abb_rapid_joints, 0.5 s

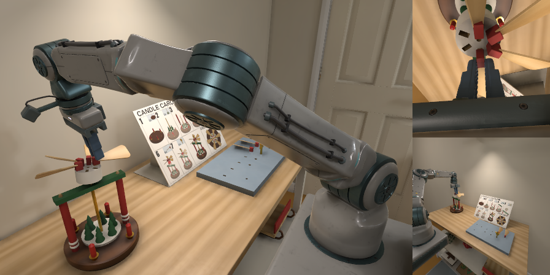R joints -62 55 -73 70 41 88 97, 592 240 263, 1 -18 -98, 99 -15 3, 9. Torso joints 545. Base. Camera 58 556 544, 51 -76 -40, -83 -56 -1
MoveAbsJ [-62.2,54.7,-73.5,70.1,41.2,88.0,96.8], vmax, fine, tool0;
g_MoveTo 8.9;
Set_torso [545.4];
Set_base [0.0,0.0,0.0];

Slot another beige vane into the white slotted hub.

MoveAbsJ [-62.2,55.1,-73.1,70.3,41.4,87.6,96.9], vmax, fine, tool0;
g_MoveTo 0.0;
Set_base [-0.1,0.0,0.0];
